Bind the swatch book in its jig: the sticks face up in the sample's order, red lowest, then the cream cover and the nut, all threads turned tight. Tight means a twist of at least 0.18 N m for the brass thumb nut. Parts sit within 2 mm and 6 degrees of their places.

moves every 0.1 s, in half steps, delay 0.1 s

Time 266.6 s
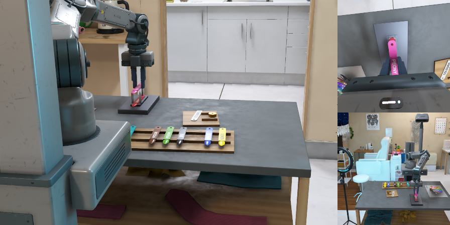C517 R471610673500600500598500481019e426530600

R500502500
hold
hold
R500500500
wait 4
R500502500
R500504500
R500504500
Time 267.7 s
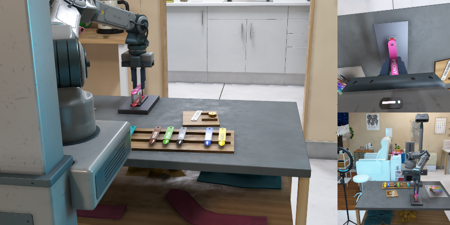C517 R471611673500600500598500481019e426530600

R500506500
R500510500
R500516500e496516502
R500524500
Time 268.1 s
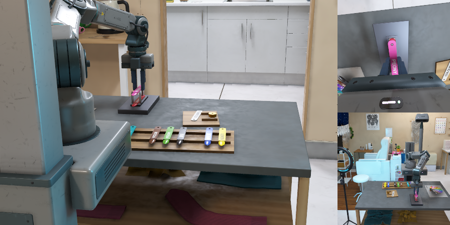C517 R471612673500600500598500481019e427531600

R500530500
R500530500
R501526498
R500518500
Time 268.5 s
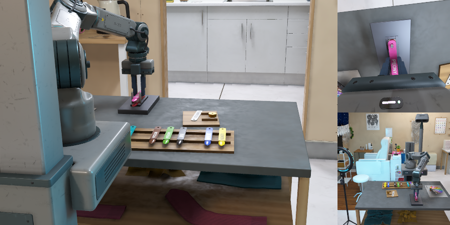C517 R471618673500600500598500481019e426535601

R500512500
hold
hold
hold
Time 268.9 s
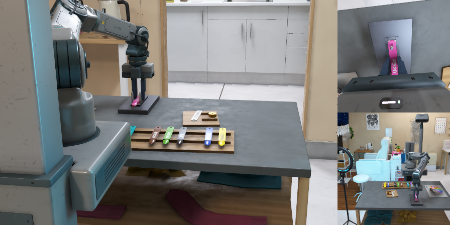C517 R471621673500600500598500481019e427537601

hold
R501502498500500500512
hold
hold
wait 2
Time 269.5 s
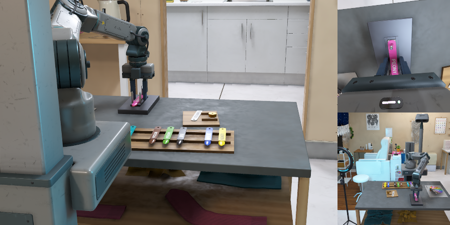C517 R471621673500600500598500481031e426537601

hold
R500484500
R499466497
R496438486
R491424469
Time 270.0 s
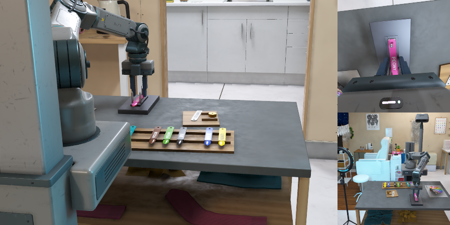C517 R471616672500600500598500481031e426534600

R480442432500498500500e440428467
R471474399e421428456
R467492383498498499500e423430450
R467498378498498499500e432432446
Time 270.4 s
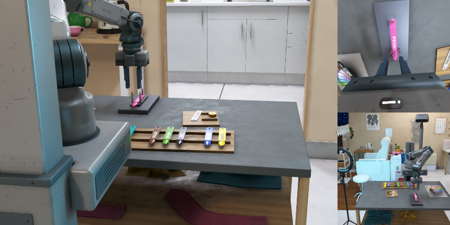C517 R466606656500600501598500482031e415520594

R467502378500496500500e442438445
R467504378
R467510378497498501500
R468516381497498501500
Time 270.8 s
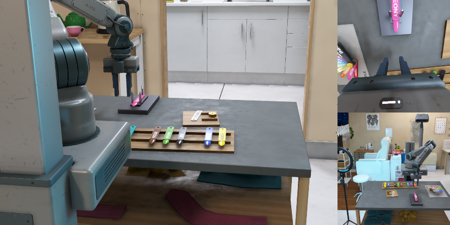C517 R459607631500600501599500484031e402506582

R469524384498496499500e472462453
R469530387e476468458
R471532392e484472465
R474530403499498502500e491476472
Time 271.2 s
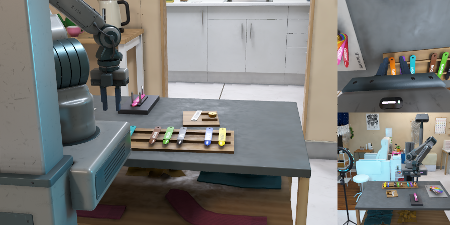C517 R453612606500600501599500486031e397497572

R481524426e497484482
R488516453e497490489
R494508478498500499500e498496496
hold
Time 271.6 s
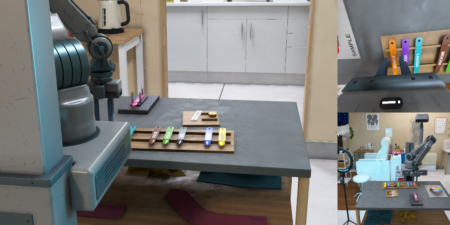C517 R449616593500600501599500487031e396493567

hold
hold
hold
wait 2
R500510500
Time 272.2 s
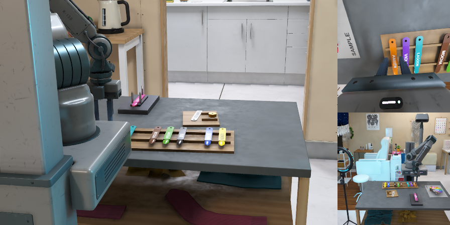C517 R449617592500600500599500487031e395493567

R502522501
R502530501
R500530500
R500522500
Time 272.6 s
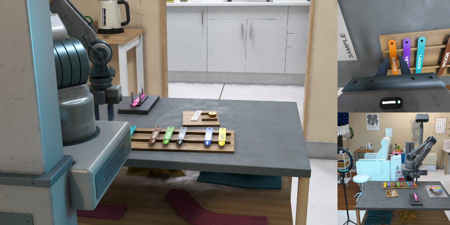C517 R449621593500600500599500487031e396495570

R500514500
R500506500
hold
hold
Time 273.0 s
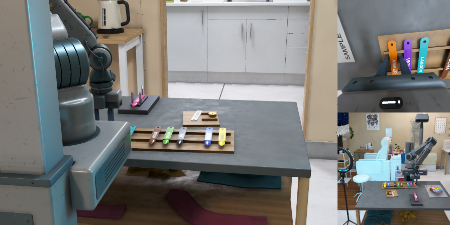C517 R449624592500600500599500487031e397498572

R500500500500500500481
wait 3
R500500500500500500491
hold
hold
R500484500
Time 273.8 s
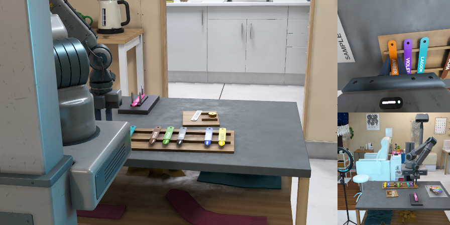C517 R449624592500600500599500487019e397498572

R501466505
R509448528
R515440560e495490485
R525452591500502500500e497514512
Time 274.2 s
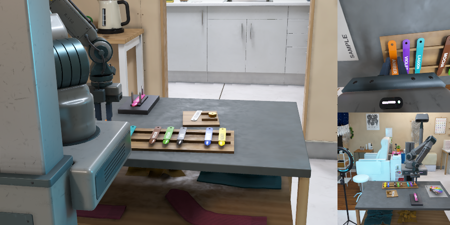C517 R450618595500600500599500487019e397494569

R530470611500504500500e506536536
R533480622e517544550
R534482623500502500500e525546552
R533484622503504499500e533548554
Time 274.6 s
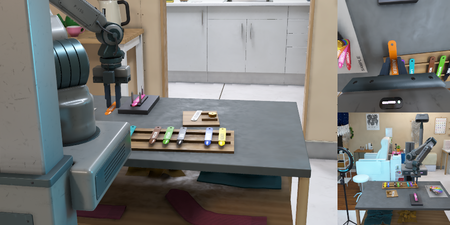C517 R455610617500600499599500485019e398500575

R533490622e539554556
R532496623502504501500
R532502623
R532506619502502501500
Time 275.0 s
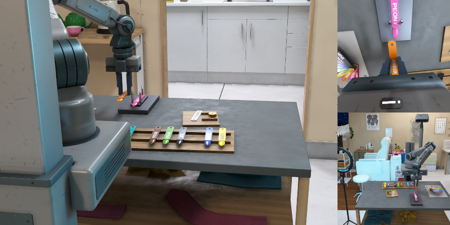C517 R462607643500600500598500483019e406511587

R528506605503502499500
R520506579
R512504551
R506502525502500501500
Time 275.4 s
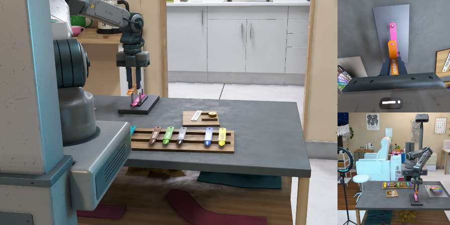C517 R468608664500600500598500481019e419524596

R502500508
hold
hold
hold
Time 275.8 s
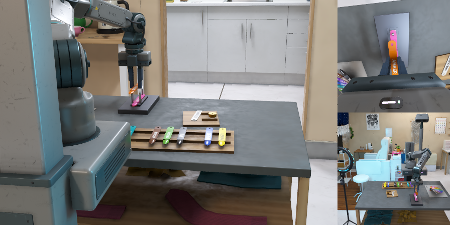C517 R468609667500600500598500481019e421526597

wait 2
R506500510
R509502519
R510504522
R509504519
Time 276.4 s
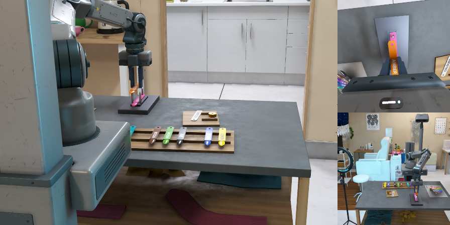C517 R469609670500600500598500481019e423527598

R506506513
R505506508
R501506503
hold
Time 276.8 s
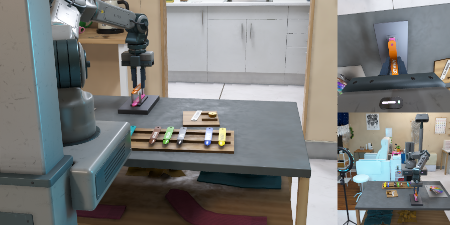C517 R471610672500600500598500481019e426530599

R500502500
hold
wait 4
R500502500
R500504500
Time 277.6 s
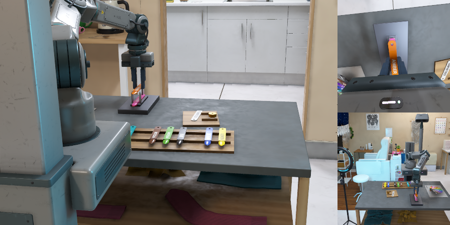C517 R471610673500600500598500481019e427530600

R500506500
R500506500
R500510500e496512502
R500514500
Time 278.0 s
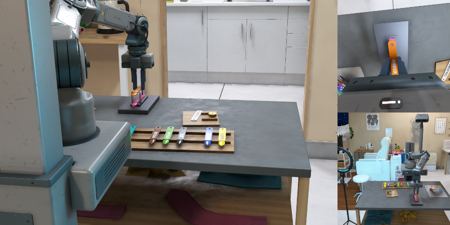C517 R471612673500600500598500481019e427531600

R500522500
R500526500
R500528500
R500524500
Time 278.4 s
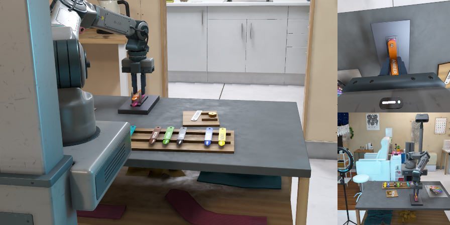C517 R471617673500600500598500481019e426534600

R500518500
R500510500
hold
hold
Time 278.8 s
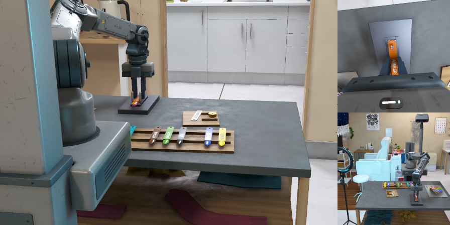C517 R471620673500600500598500481019e427536601

hold
R501502498500500500512
hold
R500500500
hold
